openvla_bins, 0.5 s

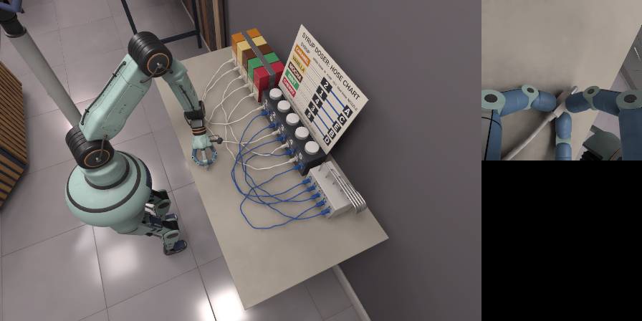R -152 24 1227, 15 93 34, -77 33 -54, 14, tips 0 -16 131, 12 6 130, -13 10 131. Base. Camera 1086, -1 -49 -87

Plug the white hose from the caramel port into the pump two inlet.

128 117 109 128 128 128 16 128 129 128 128 128 129 127 128 129 128 128 128
